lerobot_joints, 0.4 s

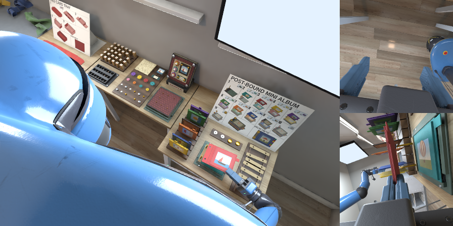R joints 33 -4 58 75 -101 -39, 347 -139 93, 27 96 -10, 0 -10 -99, 5. L joints 70 27 76 0 -103 -70, 258 698 200, 0 0 -100, 0 -100 0, 94. Torso joints 831. Base. Camera 85 34 938, 40 25 -88, 54 -84 0
{"right_j1.pos": 33.5, "right_j2.pos": -3.8, "right_j3.pos": 58.1, "right_j4.pos": 74.7, "right_j5.pos": -101.1, "right_j6.pos": -39.5, "right_grip.pos": 5, "left_j1.pos": 69.8, "left_j2.pos": 26.8, "left_j3.pos": 76.3, "left_j4.pos": 0.0, "left_j5.pos": -103.1, "left_j6.pos": -69.8, "left_grip.pos": 100, "t1.pos": 830.9, "forward.pos": 0.0, "left.pos": 0.0, "turn_left.pos": 0.0}

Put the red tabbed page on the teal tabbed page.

{"right_j1.pos": 30.5, "right_j2.pos": -6.4, "right_j3.pos": 58.8, "right_j4.pos": 78.9, "right_j5.pos": -96.0, "right_j6.pos": -40.5, "right_grip.pos": 0, "left_j1.pos": 69.7, "left_j2.pos": 26.7, "left_j3.pos": 76.4, "left_j4.pos": 0.0, "left_j5.pos": -103.2, "left_j6.pos": -69.7, "left_grip.pos": 100, "t1.pos": 830.9, "forward.pos": 0.1, "left.pos": 0.0, "turn_left.pos": 0.0}
